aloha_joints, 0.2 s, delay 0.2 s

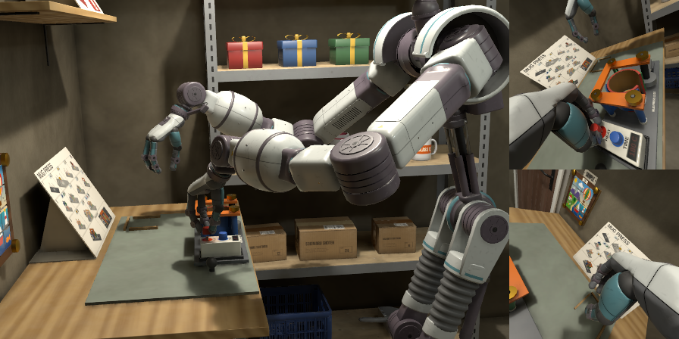R joints 51 30 -17 89 45 -82 -9, 801 -287 218, 0 0 -100, 90 43 0, 34, tips 21 31 153, 34 85 155, 9 85 155. L joints 70 41 -75 104 52 -53 20, 672 38 115, 1 0 -100, -72 70 -1, 14, tips 21 -38 153, 34 -71 155, 9 -74 155. Torso joints 546. Base. Camera 656 1652 623, -7 -97 -22, -100 8 -3
[1.216, 0.716, -1.311, 1.815, 0.916, -0.929, 0.349, 0.11, 0.021, -0.038, 0.153, 0.034, -0.071, 0.155, 0.009, -0.074, 0.155, 0.889, 0.525, -0.289, 1.553, 0.784, -1.431, -0.157, 0.28, 0.021, 0.031, 0.153, 0.034, 0.085, 0.155, 0.009, 0.085, 0.155, 0.546, 0.000, 0.000, 0.000]

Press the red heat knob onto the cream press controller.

[1.201, 0.705, -1.315, 1.798, 0.900, -0.915, 0.348, 0.00, 0.021, -0.043, 0.152, 0.033, -0.068, 0.154, 0.008, -0.071, 0.154, 0.889, 0.526, -0.289, 1.554, 0.784, -1.431, -0.156, 0.28, 0.021, 0.031, 0.153, 0.034, 0.085, 0.155, 0.009, 0.085, 0.155, 0.546, 0.000, 0.000, 0.000]
